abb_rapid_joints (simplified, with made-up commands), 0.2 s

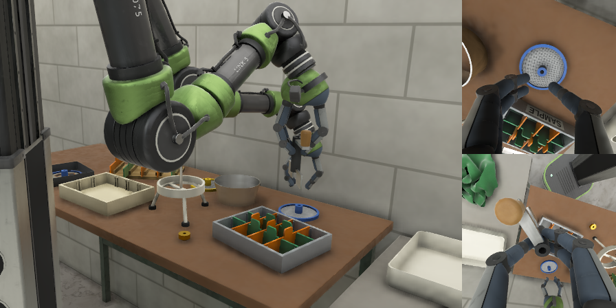R joints -41 7 117 -37 -104 -127, 431 10 300, -2 2 -100, -89 46 3, 6, tips 0 -11 145, 12 13 145, -12 12 145. L joints 23 18 68 31 -68 116, 576 385 101, -8 5 -100, 83 -55 -9, 30, tips 0 24 146, 12 -23 146, -12 -23 147. Torso joints 834. Base. Camera 150 -784 497, 17 95 -25, 98 -17 3
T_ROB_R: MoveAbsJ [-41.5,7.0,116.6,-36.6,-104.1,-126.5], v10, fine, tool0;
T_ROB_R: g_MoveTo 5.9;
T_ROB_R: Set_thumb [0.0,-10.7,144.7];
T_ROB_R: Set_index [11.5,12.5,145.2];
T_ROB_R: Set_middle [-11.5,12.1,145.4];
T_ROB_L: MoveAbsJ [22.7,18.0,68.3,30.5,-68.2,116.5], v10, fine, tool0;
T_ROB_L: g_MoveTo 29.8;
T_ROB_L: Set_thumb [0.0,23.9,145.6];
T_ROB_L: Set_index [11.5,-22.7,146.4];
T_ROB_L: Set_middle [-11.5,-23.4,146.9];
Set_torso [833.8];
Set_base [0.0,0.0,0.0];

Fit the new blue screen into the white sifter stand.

T_ROB_R: MoveAbsJ [-41.4,7.0,116.6,-36.5,-104.1,-126.6], v10, fine, tool0;
T_ROB_R: g_MoveTo 0.0;
T_ROB_R: Set_thumb [0.0,18.2,127.7];
T_ROB_R: Set_index [11.5,-13.5,130.3];
T_ROB_R: Set_middle [-11.5,-12.1,133.2];
T_ROB_L: MoveAbsJ [22.6,18.5,66.3,31.1,-67.5,114.9], v40, fine, tool0;
T_ROB_L: g_MoveTo 29.5;
T_ROB_L: Set_thumb [0.0,23.8,145.6];
T_ROB_L: Set_index [11.5,-22.8,146.3];
T_ROB_L: Set_middle [-11.5,-23.5,146.8];
Set_base [-0.3,0.0,0.0];
